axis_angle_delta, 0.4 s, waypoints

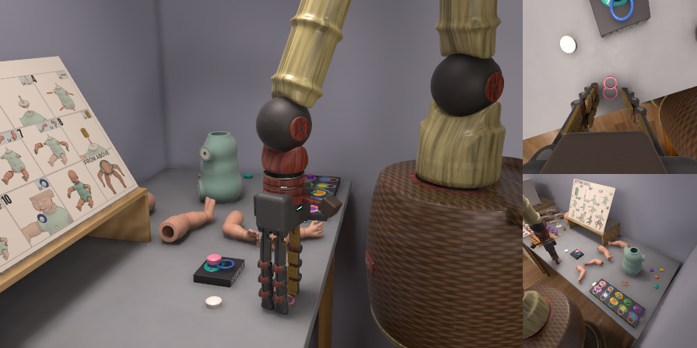R 402 228 21, 0 0 -100, -57 -83 1, 48. Base. Camera 460 936 437, -3 -96 -29, -100 4 -1

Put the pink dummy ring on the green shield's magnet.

position: -0.1 -0.1 -0.1; rotation: 0.31 -0.81 -0.50 0.1; gripper: 2.6
base: 0.0 0.0 0.0
